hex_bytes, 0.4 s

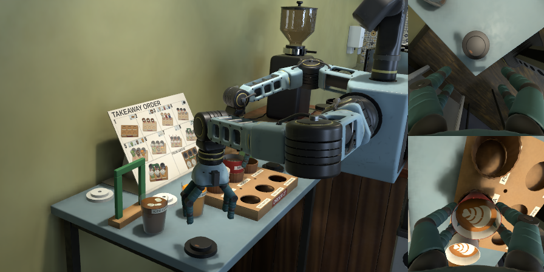R 119 510 1359, 2 100 0, 96 -2 -26, 62, tips 19 -38 131, 19 40 131, -19 40 131, -19 -39 131. L 28 482 921, 0 100 0, 95 0 30, 85, tips 19 51 131, 19 -50 131, -19 -51 131, -19 50 131. Base. Camera 612, 1 30 95, 100 -4 0

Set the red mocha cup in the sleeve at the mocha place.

8018048328008008009288008008008008008008008008008008008008008008008008008003D1800800800800800800800800800800800800800800800
